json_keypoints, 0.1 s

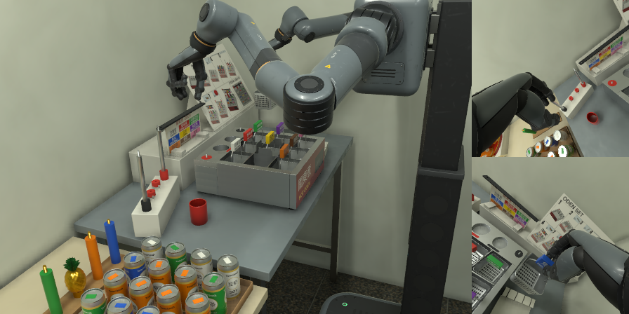R 504 -268 339, 1 -2 -100, 100 1 1, 8, tips 17 35 124, 25 60 124, 6 58 125, -14 42 57. L 507 288 421, 0 0 -100, -100 3 0, 28, tips 17 -25 124, 25 -69 124, 6 -69 125, -13 -40 66. Base. Camera -81 1285 741, 39 -83 -40, -91 -40 -5
{"right": {"points": [502.2, -265.2, 459.1, 489.6, -268.0, 339.0, 517.5, -267.7, 339.3], "thumb": [16.8, 34.7, 123.6], "index": [24.7, 59.9, 124.3], "middle": [5.6, 58.1, 124.7], "ring": [-13.5, 42.4, 56.9]}, "left": {"points": [507.4, 288.5, 540.6, 483.1, 289.1, 420.7, 530.7, 287.8, 420.5], "thumb": [16.5, -24.6, 123.7], "index": [25.5, -68.7, 124.4], "middle": [5.6, -68.9, 124.5], "ring": [-13.1, -40.0, 66.4]}, "base": [0.0, 0.0, 0.000]}

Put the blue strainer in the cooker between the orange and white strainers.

{"right": {"points": [485.3, -204.0, 459.0, 476.5, -206.4, 339.0, 496.5, -206.0, 339.1], "thumb": [18.4, 51.1, 117.9], "index": [23.6, 52.9, 121.8], "middle": [5.6, 50.2, 121.0], "ring": [-13.3, 41.6, 57.4]}, "left": {"points": [507.8, 288.9, 540.2, 483.6, 289.3, 420.4, 530.8, 288.0, 420.1], "thumb": [16.6, -25.4, 123.8], "index": [25.8, -68.0, 124.4], "middle": [5.6, -69.1, 124.4], "ring": [-13.3, -40.6, 65.7]}}
